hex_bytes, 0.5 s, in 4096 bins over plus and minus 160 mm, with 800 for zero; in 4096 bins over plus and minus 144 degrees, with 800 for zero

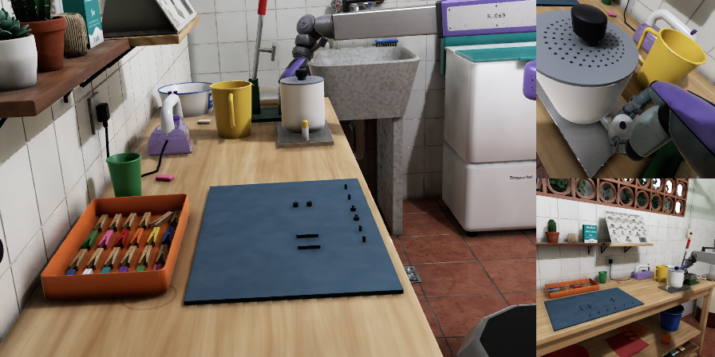R 72 435 1997, 26 95 -16, -90 17 -41, 33, tips 14 22 123, 24 68 123, 6 72 123, -8 31 78, -18 32 70. Base. Camera 513, -2 32 95, 100 6 0

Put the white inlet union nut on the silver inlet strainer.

7F37EE80175E873A63D9681890C79F7F47957E07F37807D88017EE7BC80D7EA7B1800800800
